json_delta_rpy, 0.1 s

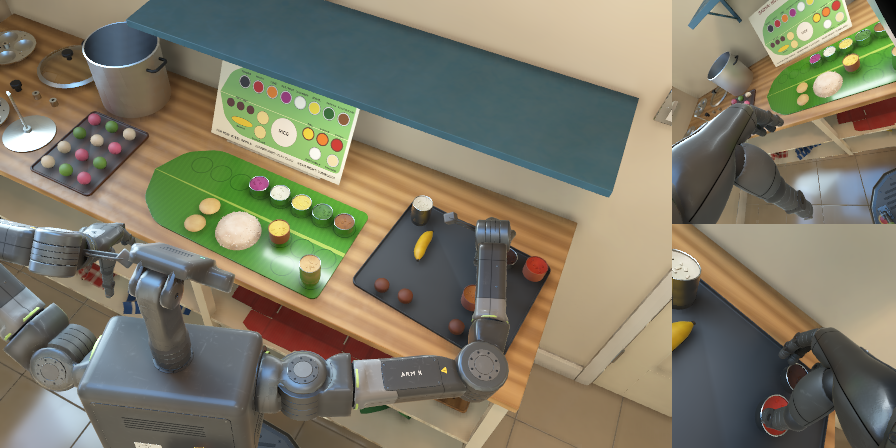R 527 -606 88, 1 0 -100, 92 -38 0, 67, tips 15 6 125, 24 88 125, 7 88 125, -10 40 66, -21 39 60. L 224 156 325, 0 0 -100, -100 0 0, 96, tips 15 12 123, 21 -106 124, 4 -106 125, -13 -107 122, -28 -104 102. Base. Camera -357 -304 1307, 60 5 -80, 11 -99 3

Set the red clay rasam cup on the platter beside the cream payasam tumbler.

{"right": {"position": {"x": -0.3, "y": -24.1, "z": -0.9}, "rotation": {"roll": 0.2, "pitch": -0.4, "yaw": -1.2}, "grip": 0.71}}
